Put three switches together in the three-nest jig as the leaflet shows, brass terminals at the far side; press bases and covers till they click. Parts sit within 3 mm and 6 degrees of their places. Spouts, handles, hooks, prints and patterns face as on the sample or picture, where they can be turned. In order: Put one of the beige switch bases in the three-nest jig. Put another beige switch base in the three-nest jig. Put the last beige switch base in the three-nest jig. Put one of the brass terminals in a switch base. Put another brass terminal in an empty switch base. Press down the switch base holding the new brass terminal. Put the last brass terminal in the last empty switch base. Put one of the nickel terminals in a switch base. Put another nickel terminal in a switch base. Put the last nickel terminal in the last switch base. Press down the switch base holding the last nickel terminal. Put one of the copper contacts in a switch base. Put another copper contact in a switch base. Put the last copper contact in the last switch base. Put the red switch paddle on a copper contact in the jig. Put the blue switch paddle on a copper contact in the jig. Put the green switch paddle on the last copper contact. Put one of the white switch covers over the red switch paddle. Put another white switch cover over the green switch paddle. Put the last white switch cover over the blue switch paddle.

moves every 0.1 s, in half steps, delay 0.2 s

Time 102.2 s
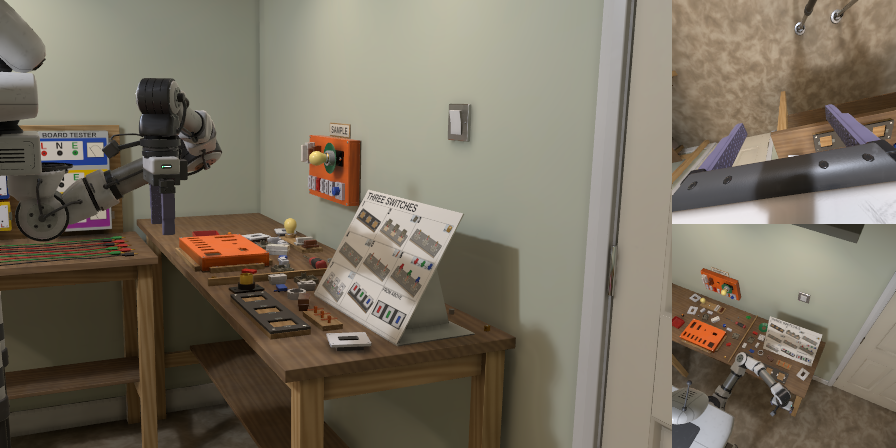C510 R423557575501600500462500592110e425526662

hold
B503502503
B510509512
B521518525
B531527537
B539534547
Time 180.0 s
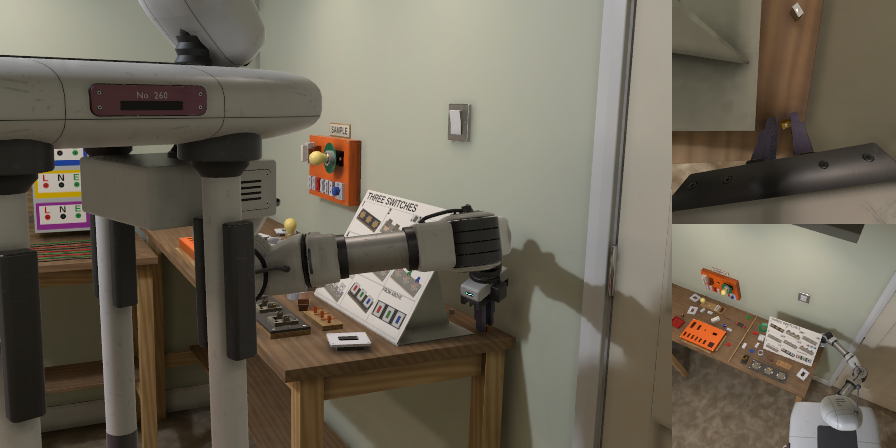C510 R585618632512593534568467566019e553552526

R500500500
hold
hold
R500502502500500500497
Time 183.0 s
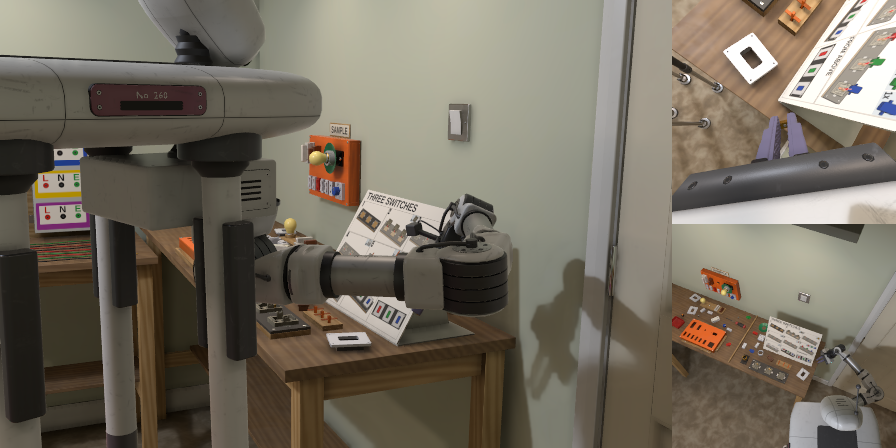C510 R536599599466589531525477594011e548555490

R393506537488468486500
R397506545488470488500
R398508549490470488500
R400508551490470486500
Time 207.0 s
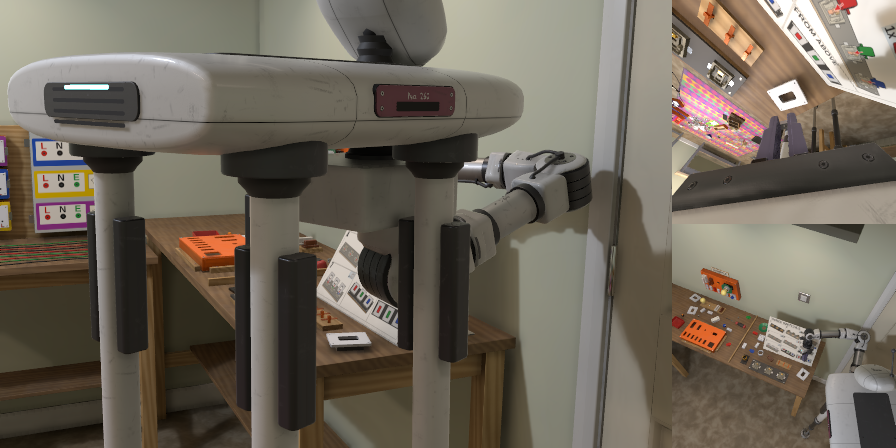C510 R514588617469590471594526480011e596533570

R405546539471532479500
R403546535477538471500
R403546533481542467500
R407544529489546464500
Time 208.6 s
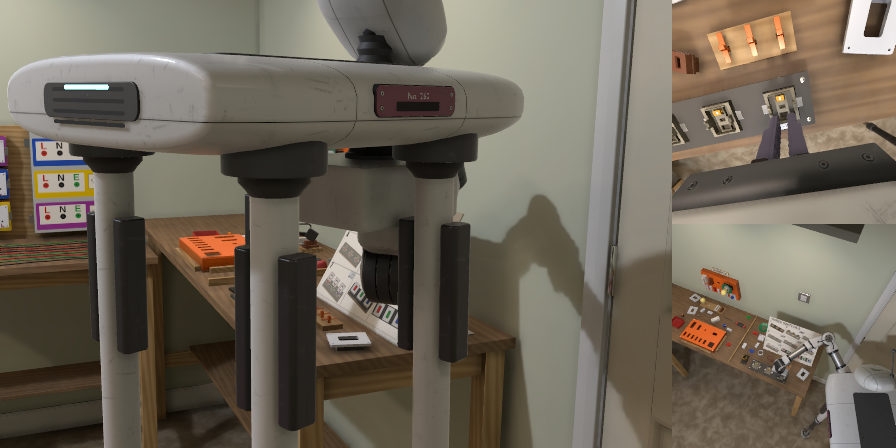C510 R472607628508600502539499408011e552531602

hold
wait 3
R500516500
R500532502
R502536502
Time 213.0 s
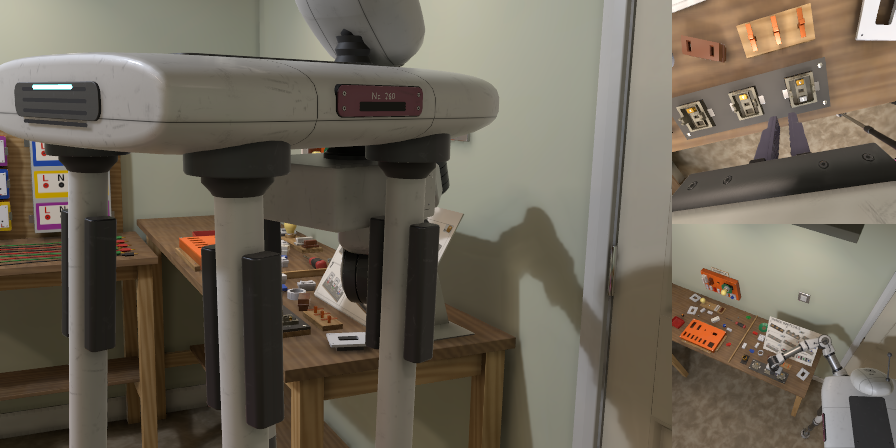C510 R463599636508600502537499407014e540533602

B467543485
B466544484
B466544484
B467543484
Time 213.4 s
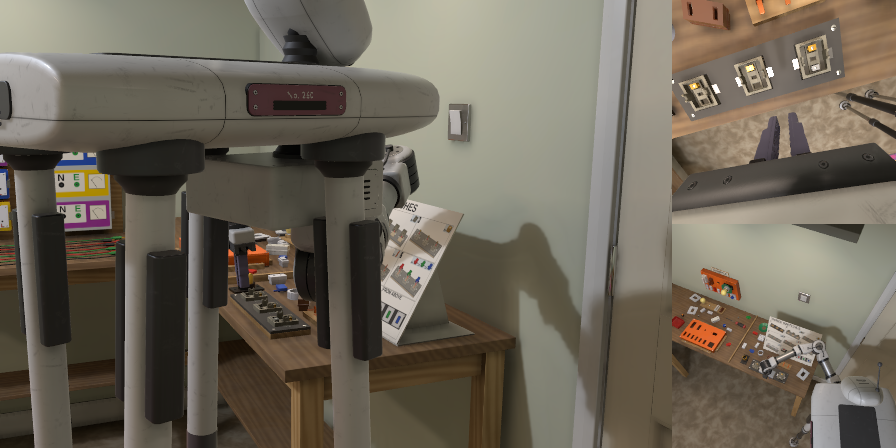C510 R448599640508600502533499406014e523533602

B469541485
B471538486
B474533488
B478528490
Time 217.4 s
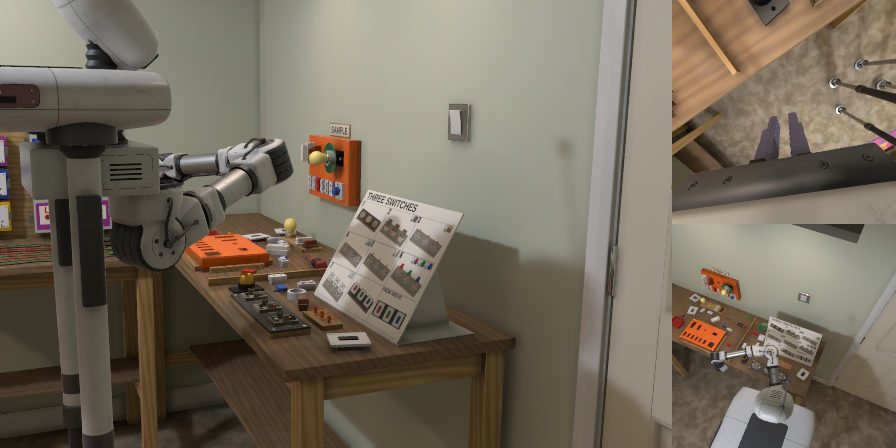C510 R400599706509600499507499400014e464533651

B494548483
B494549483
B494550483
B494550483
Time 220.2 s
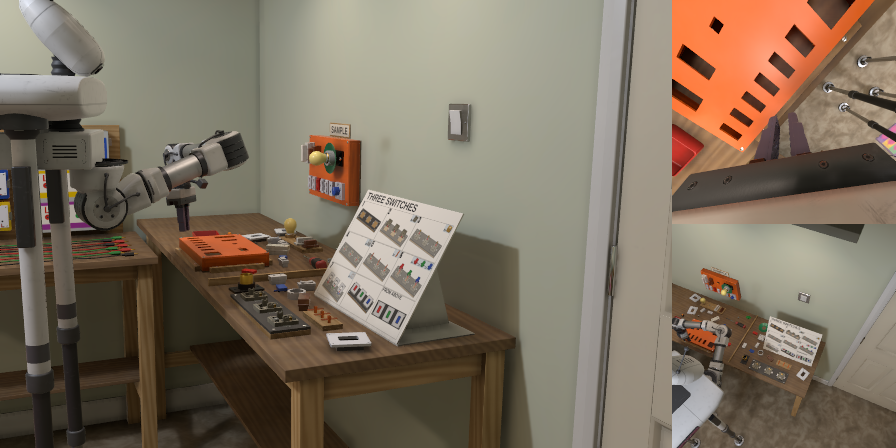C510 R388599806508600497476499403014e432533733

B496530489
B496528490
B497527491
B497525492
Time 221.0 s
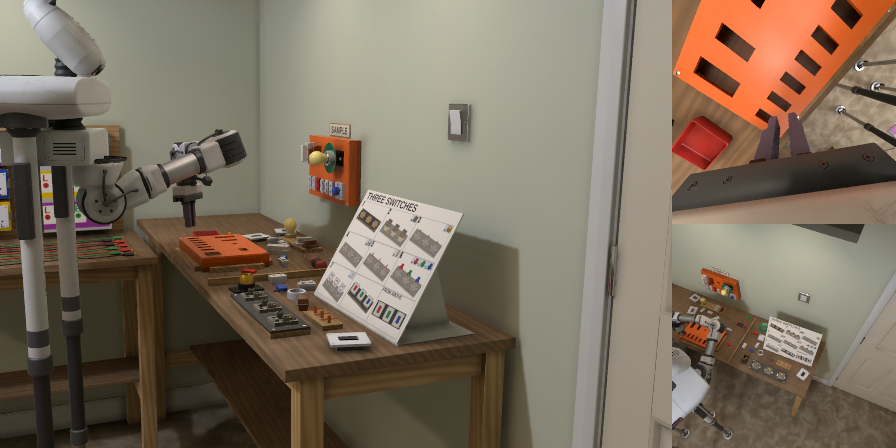C510 R390599823508600496470499405014e429533748

B498515495
B498513496
B498511496
B499509497
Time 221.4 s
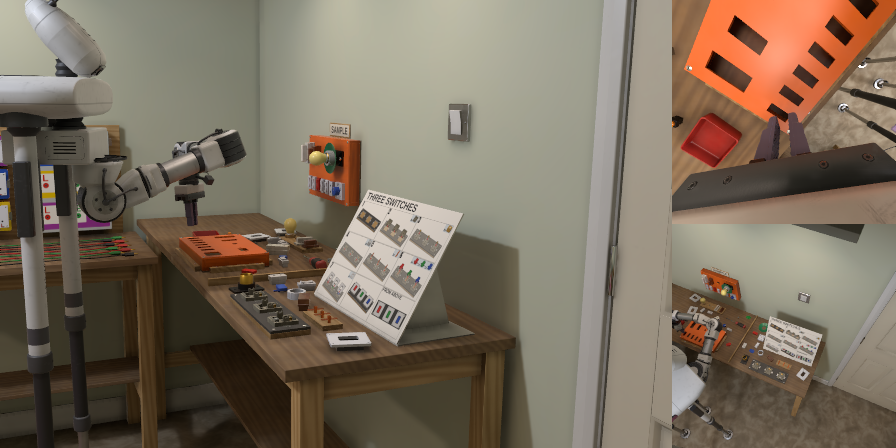C510 R390599828508600496469499405014e428533752

B499507497
B499505498
B499504499
hold
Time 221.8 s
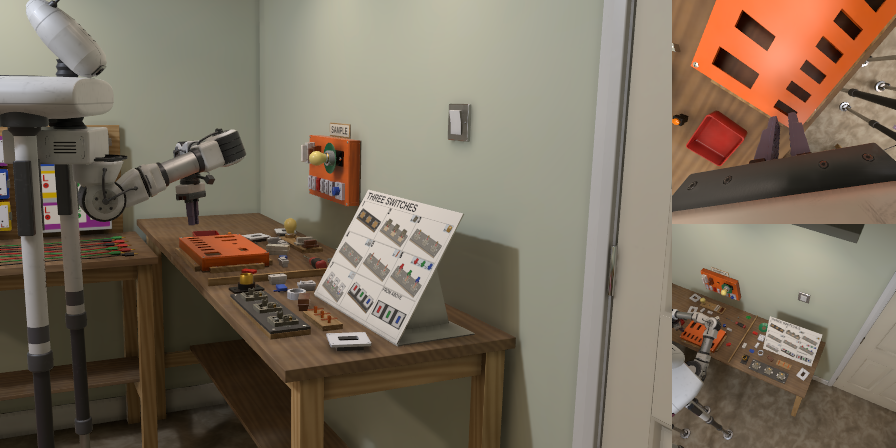C510 R391599831508600496468499405014e428533754

hold
hold
R502500500500500500505
R516502508500498500500
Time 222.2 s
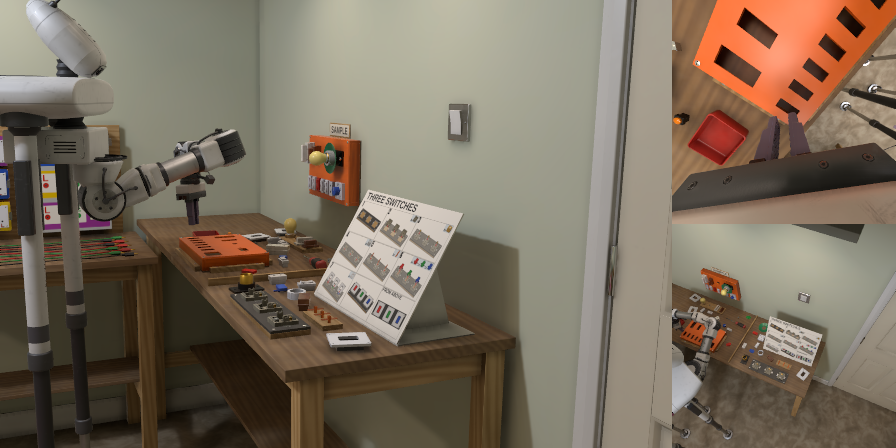C510 R390599831508600496468499405014e428533754

R531504519500494500500
R549506530500478502500
R561508536498462504500
R569508538498448506500
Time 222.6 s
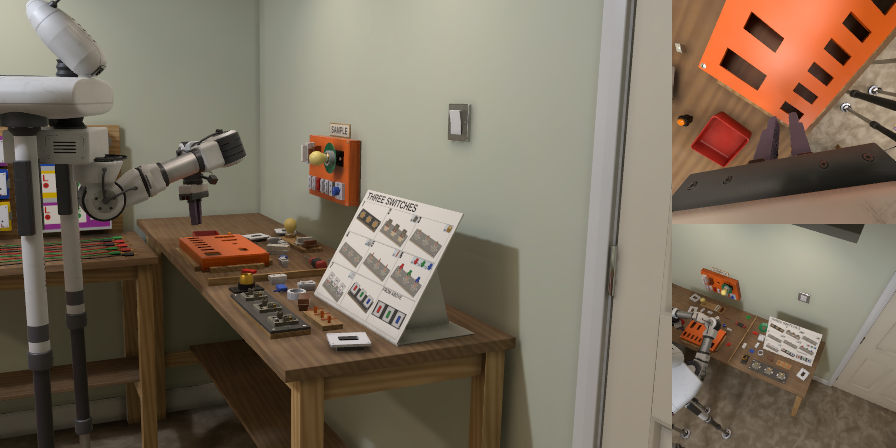C510 R395599834508600496471499404019e428534755

R569508540500438506500
R567508540500434506500
R563508538500434506500
R561508538500434504500
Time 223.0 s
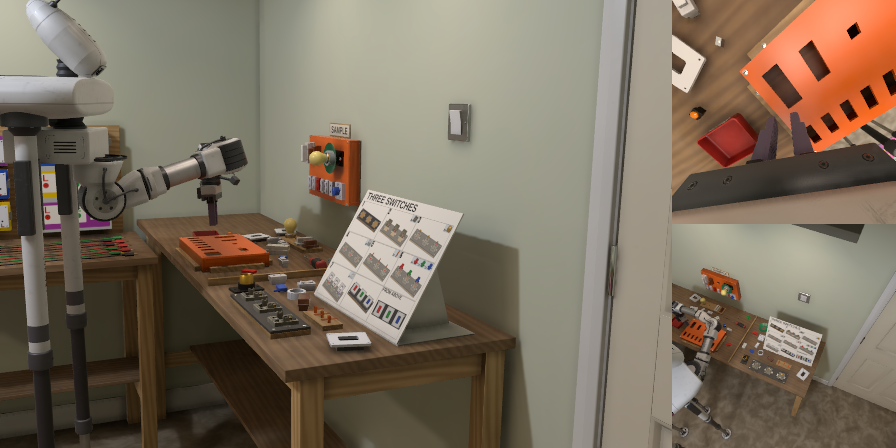C510 R410601842505600498515497401019e429541757

R561508538502434504500
R565508538502434504500
R569508538502434504500
R565510538502442504500
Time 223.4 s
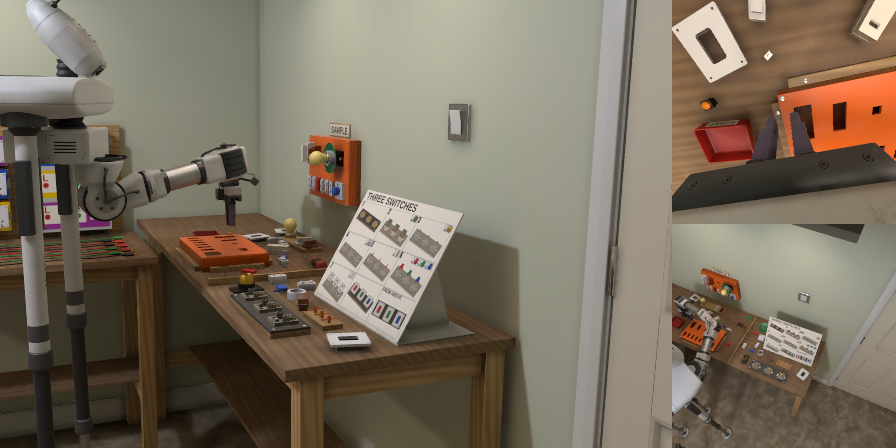C510 R421602849502600499553498415019e428546761

R559510536502452502500
R547508527502470500500
R533506519502484500500
R518504511
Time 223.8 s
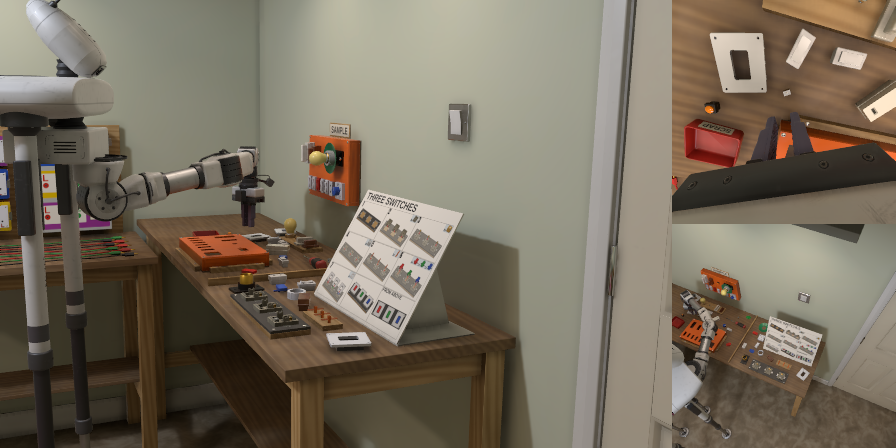C510 R435604856500600500580500441019e424550767

hold
hold
hold
hold
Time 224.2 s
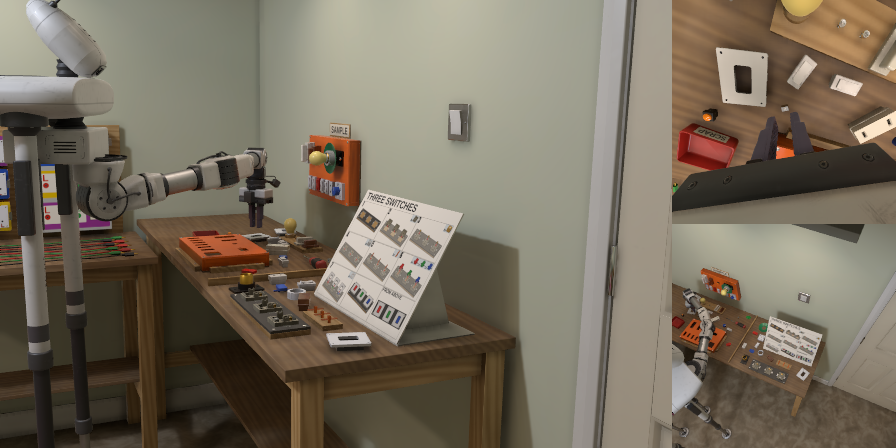C510 R438605858500600501583500444019e422551769

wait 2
R500518500
R502538502
R502556502
R502558500
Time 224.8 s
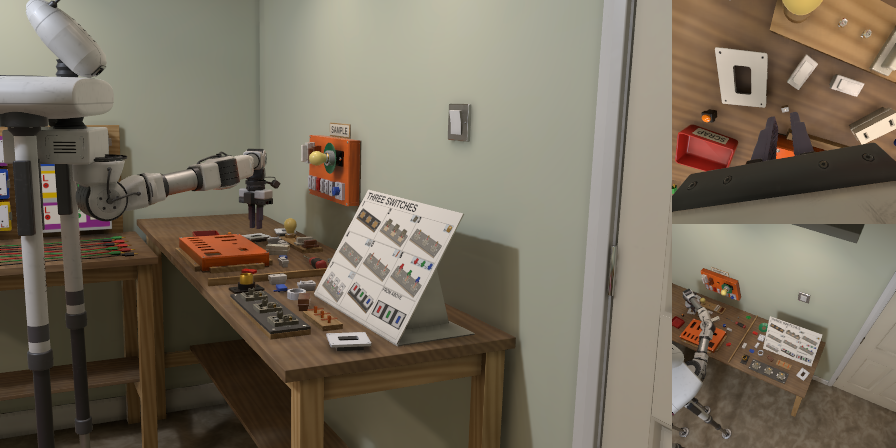C510 R438608858500600501583500444019e423552769

R500548498
R500532500
R500514500
hold
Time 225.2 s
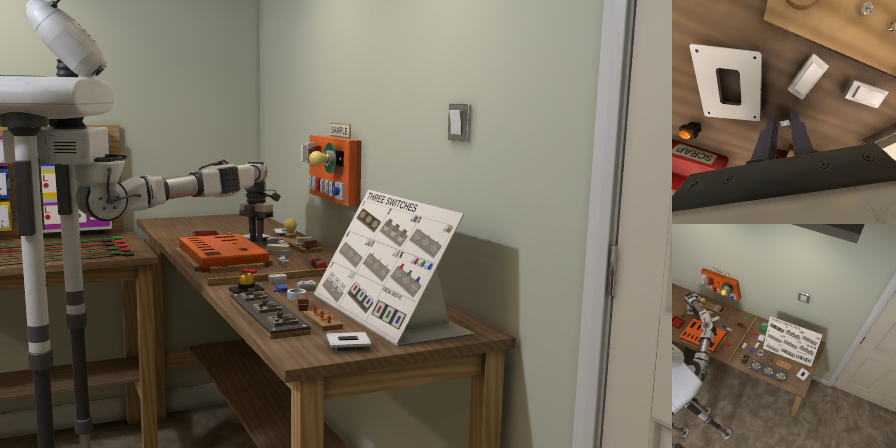C510 R438618858500600501583500444019e423557769

hold
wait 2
R500500500500500500490
hold
hold
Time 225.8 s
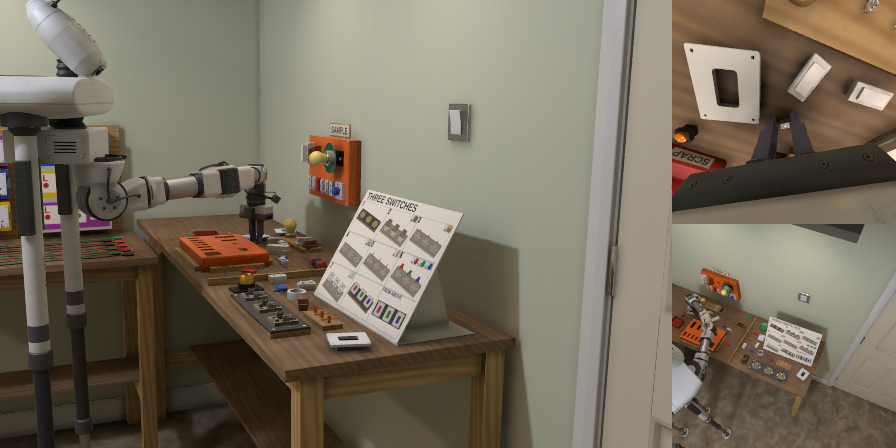C510 R438618858500600501583500444019e423557769

hold
R500488500
R500468500500502500497
R503444482
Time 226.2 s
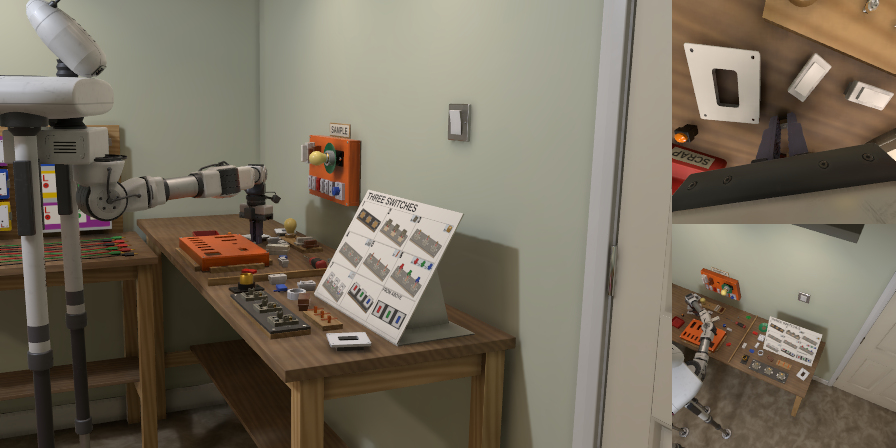C510 R438618858500600501583500444011e423557769

R505430454500504500500
R510440422500508500500
R511464398500508500500
R512486384500508500500
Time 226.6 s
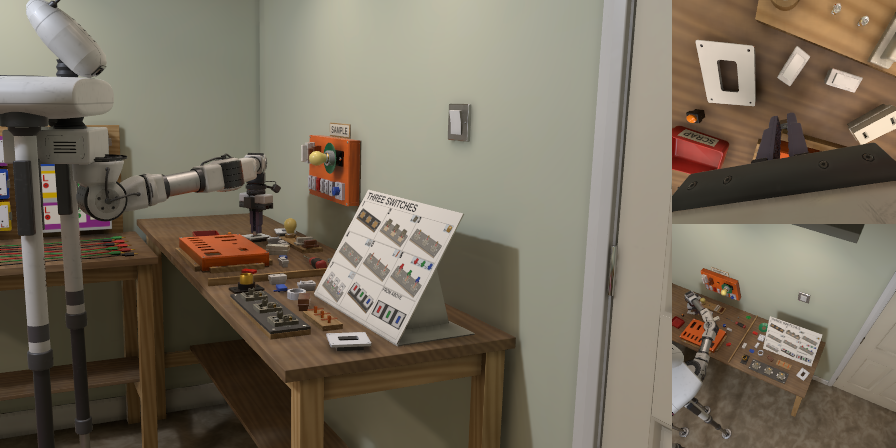C510 R439606850501600501581500441011e429550759

R510496378498510500500
R510500378498510502500
R510500380500510502500
R512500380500510502500
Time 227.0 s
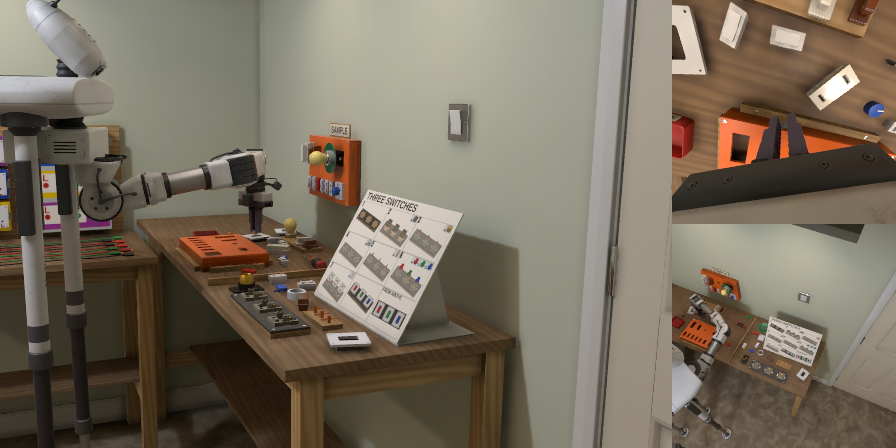C510 R441604826501600501577500436011e440546735

R512500380498512502500
R512500380498512502500e510498384
R512500380500512500500
R512500380500512500500
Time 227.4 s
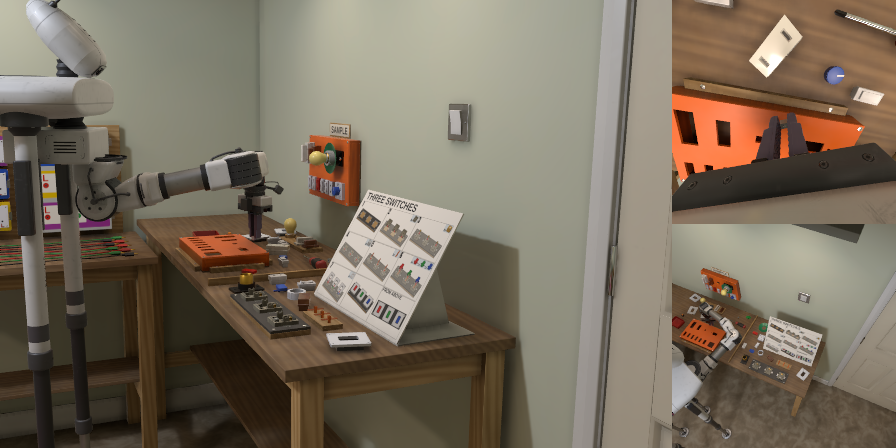C510 R443604801501600501572500430011e443544711

R512500380498512500500
R510498380498512502500
R512500380498512502500
R512500380500512500500
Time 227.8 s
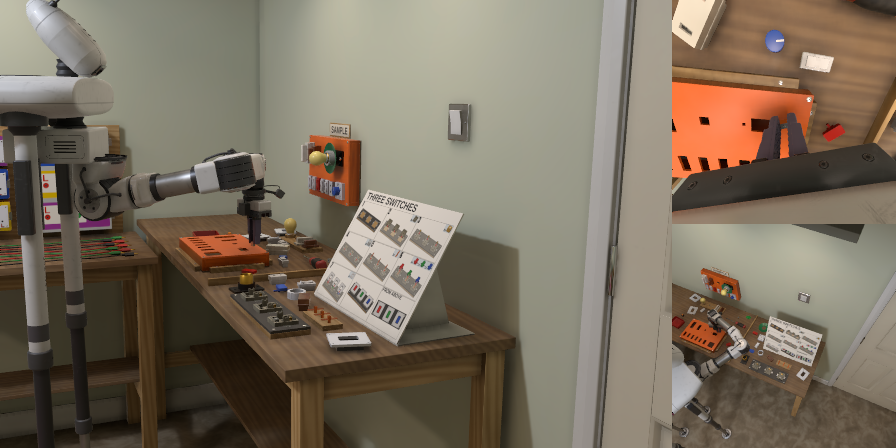C510 R444604777501600501565500424011e440543686

R512500382500512500500e453506390
R512500380500512500500e445508394
R512500380498512502500e437508394
R512500380498512502500
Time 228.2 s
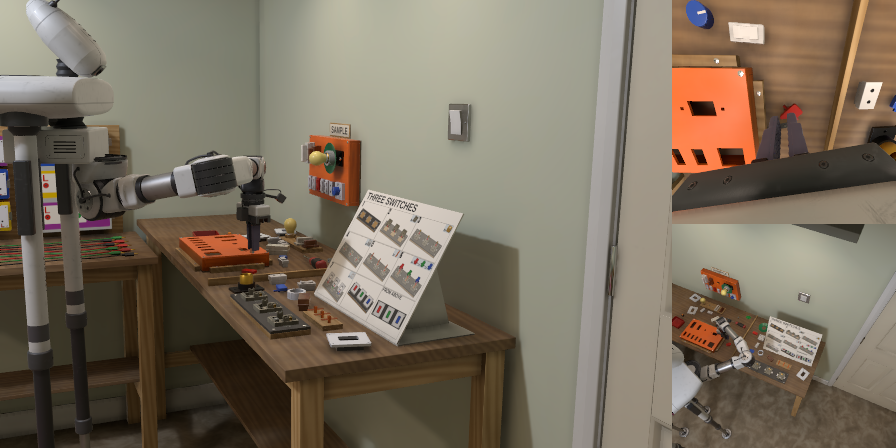C510 R446604752501600501559500419011e430543663

R510500382498512500500
R510500382500512500500
R512500382500512500500
R512500380500510500500
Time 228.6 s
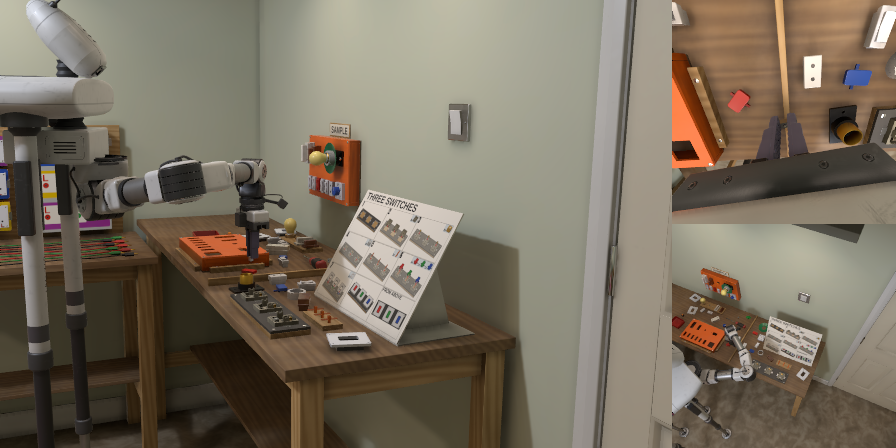C510 R448604725501600500550500414011e414544644

R512500380498510500500
R512500380498510500500
R512500382498510500500e419516453
R512502384500508500500
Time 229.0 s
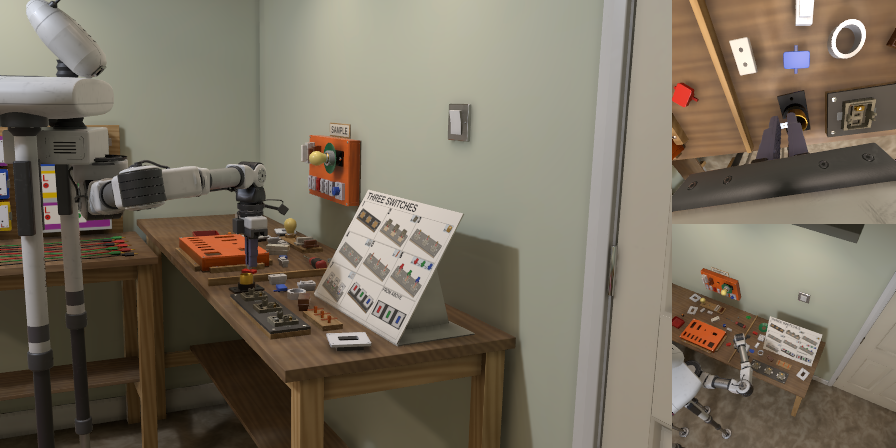C510 R450604703501600500545499411011e396546631

R509506388500506500500
R509512406500506500500
R506518436
R503516466
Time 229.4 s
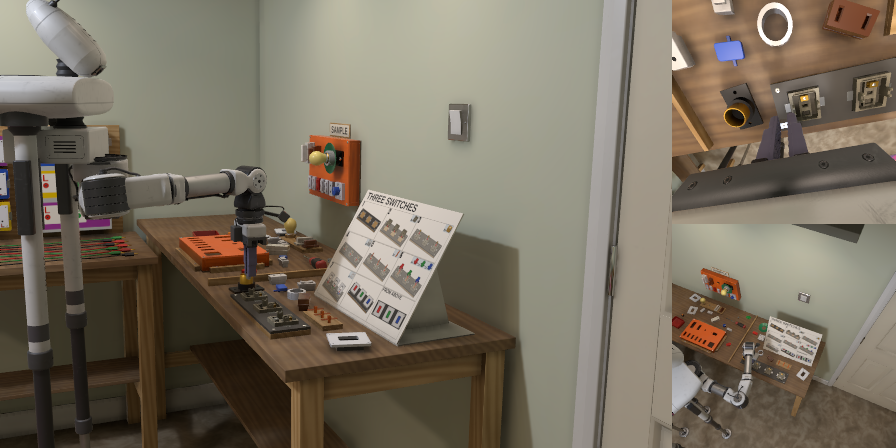C510 R451605681501600500540500408011e381550624

R500510486
R500502496498500500500
hold
hold
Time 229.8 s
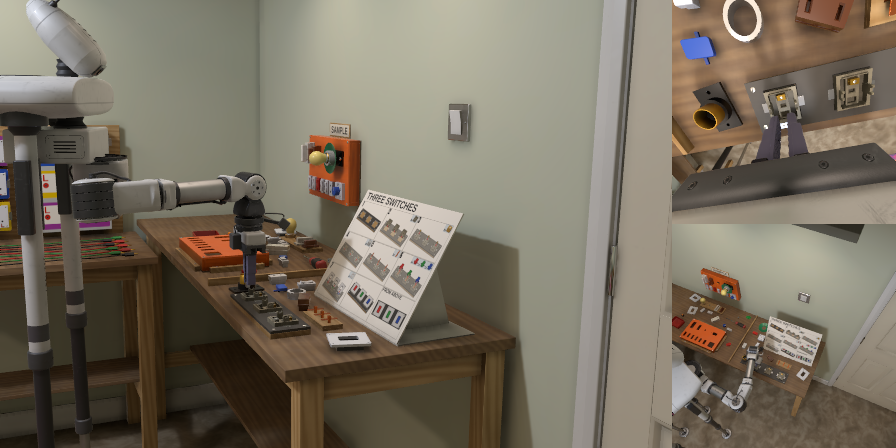C510 R452608676501600500540499408011e378551623

hold
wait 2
R502516500
R502530500
R500532500
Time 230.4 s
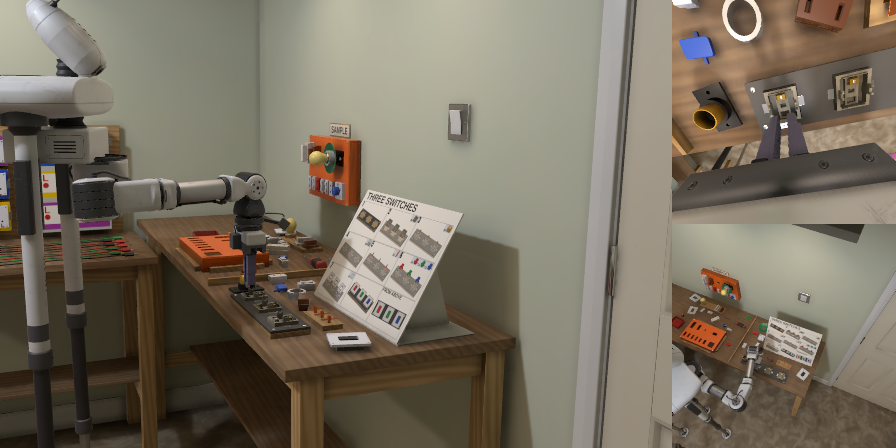C510 R452608676501600499540499408011e379551623

R500524500
R500518500
R500516500
hold
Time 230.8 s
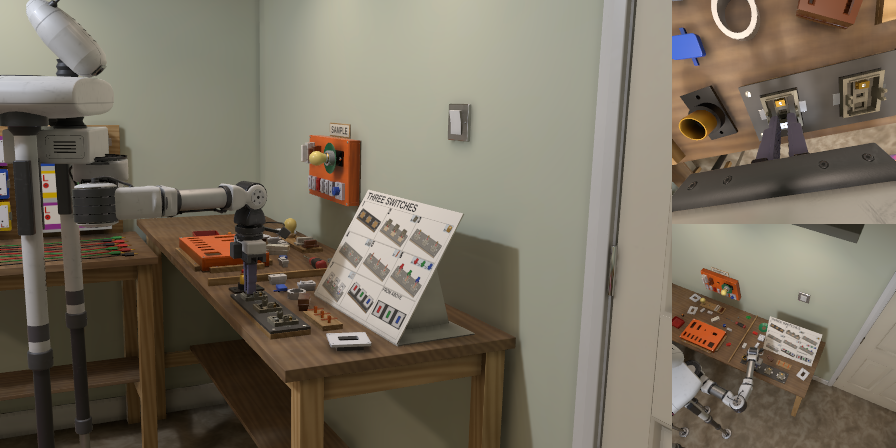C510 R452614676501600499540499408011e379554623

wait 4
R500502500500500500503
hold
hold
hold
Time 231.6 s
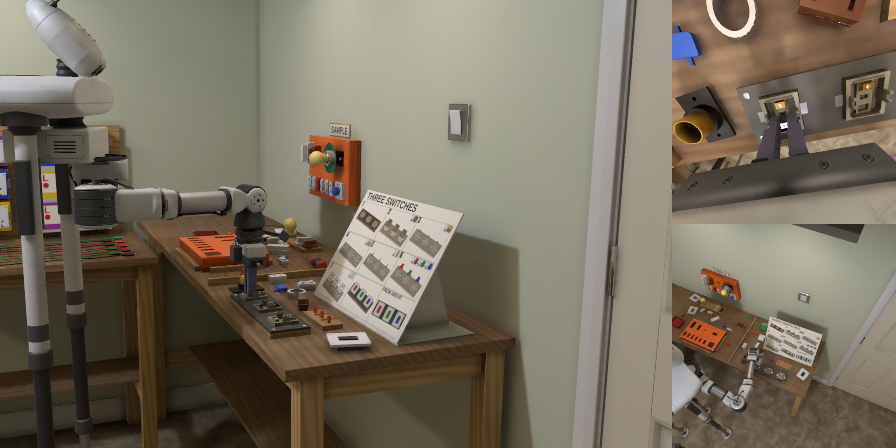C510 R452615676501600499540499408011e379554623

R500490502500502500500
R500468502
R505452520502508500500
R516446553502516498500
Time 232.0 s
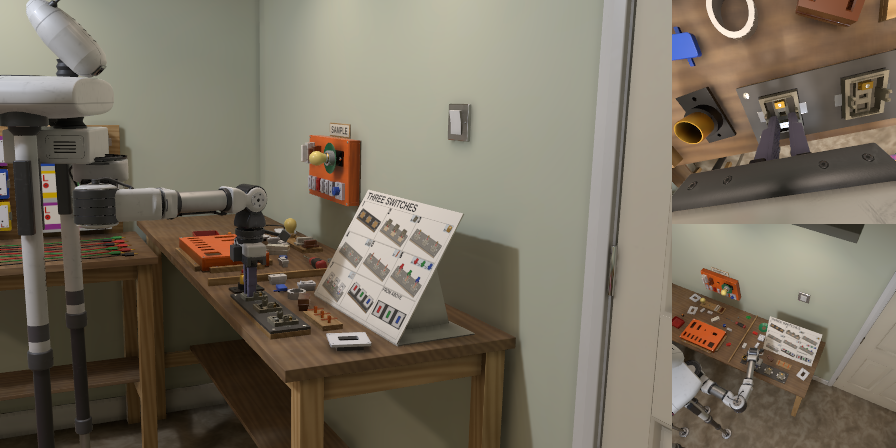C510 R452613676501600499539499408014e379553623

R527460581502524498500
R535480601502530498500
R537494609504536498500
R537498611504538496500
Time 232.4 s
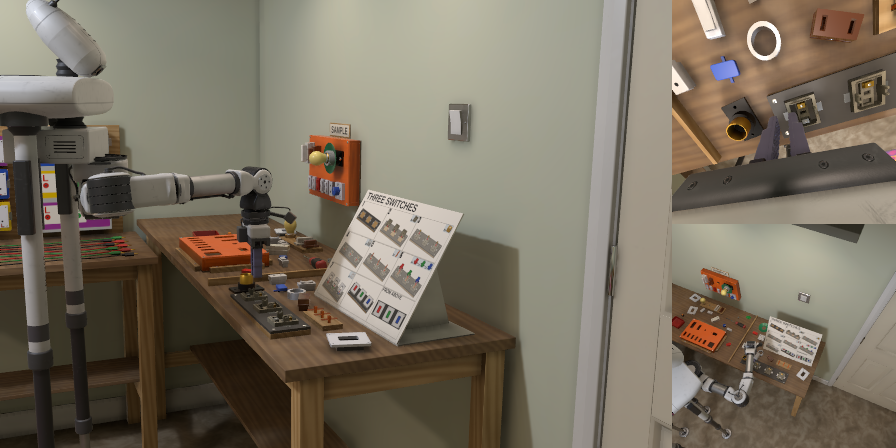C510 R457605691502600501524500403014e391548628

R537500611504540496500
R537500611504542496500e584498561
R537500611506542498500e582496569
R537502611506544498500e576496570
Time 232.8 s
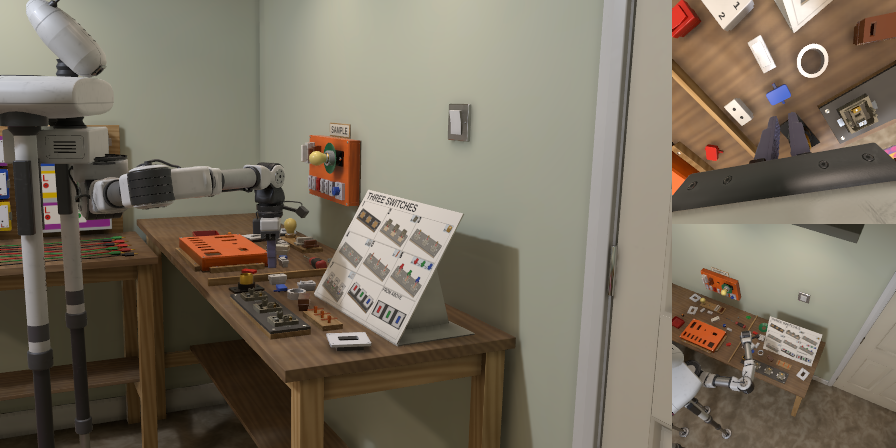C510 R465604713505600503496503400014e409545639

R537500611506544496500e572494576
R537500611506546496500
R537500611506544498500
R537502611506544498500
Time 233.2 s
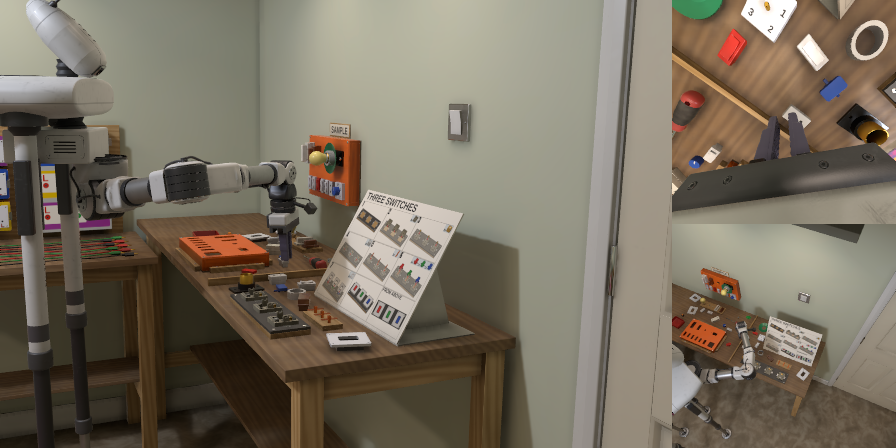C510 R473604736508600505466508406014e424544655

R537500611508542498500
R537500611508540498500
R537500611508538498500
R535502611506536498500
